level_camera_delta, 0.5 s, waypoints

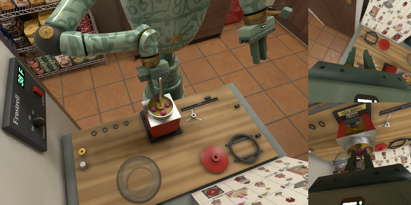R -9 589 424, 16 87 -47, 95 0 32, 23. L 345 471 482, 31 82 -47, -84 0 -54, 24. Base. Camera 792, -3 84 55, 100 4 0

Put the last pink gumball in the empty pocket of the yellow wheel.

R501526492500500500496 L500500500 B500500500
